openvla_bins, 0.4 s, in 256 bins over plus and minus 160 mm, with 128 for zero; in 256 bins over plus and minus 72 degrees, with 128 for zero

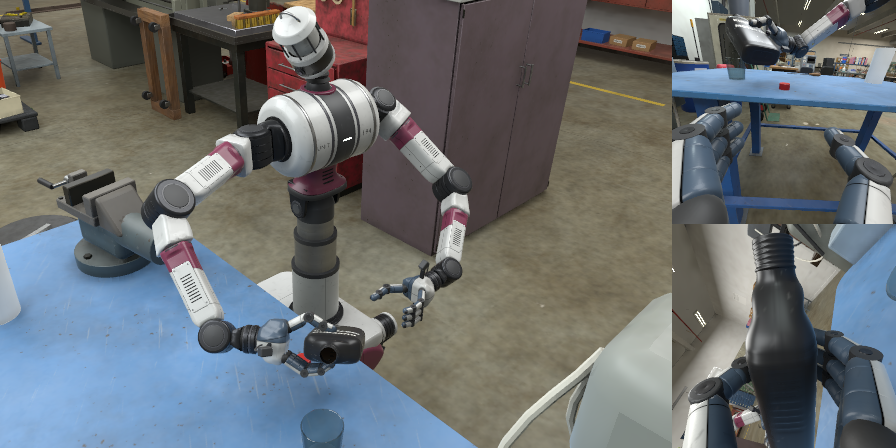R -15 251 1233, 99 6 -9, -7 100 -2, 51, tips 0 -34 144, 23 34 146, 0 34 147, -23 35 147. L 147 219 1581, -73 34 -59, -68 -38 63, 94, tips 0 57 145, 23 -55 147, 0 -55 147, -23 -55 147. Camera 1902, 1 -86 -51

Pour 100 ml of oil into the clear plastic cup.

127 129 126 129 129 128 73 128 128 128 128 128 128 128 128 128 128 128 128 128 128 128 128 128 128 192 128 128 128 128 128 128 128 128 128 128 128 128
